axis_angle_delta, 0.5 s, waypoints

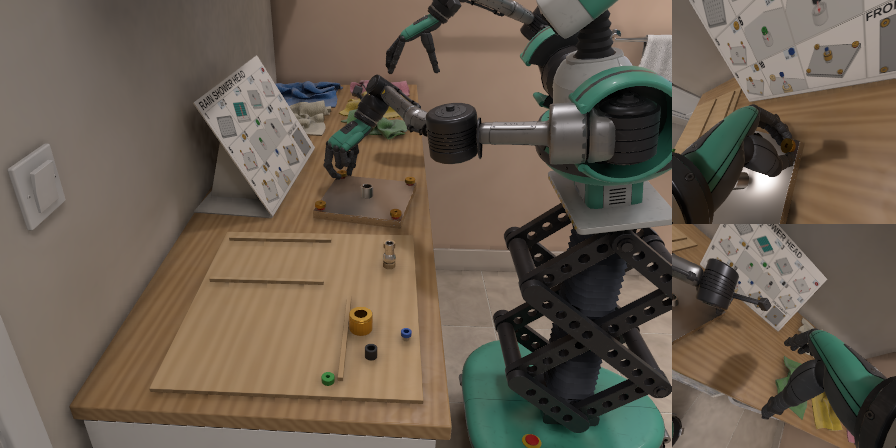R 400 -328 239, 0 0 -100, 100 0 0, 96, tips 15 -12 123, 21 106 124, 4 106 125, -13 107 122, -28 104 102. L 572 -125 35, 0 0 -100, -87 -50 0, 18, tips 14 -30 124, 24 -64 125, 6 -62 124, -10 -40 62, -21 -39 56. Base. Camera 446 1185 625, 10 -87 -49, -100 -10 -3

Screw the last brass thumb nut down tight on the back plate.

right position: 0.0 0.0 0.0
left position: -0.1 0.1 0.0; rotation: 0.00 0.00 -1.00 54.4; gripper: 0.2; thumb: 0.2 -1.3 -0.4; index: 0.0 0.7 -0.2; middle: 0.0 0.4 -0.1; ring: 0.0 -0.1 -0.6; little: 0.0 -0.1 -0.4
base: 0.0 0.0 0.0
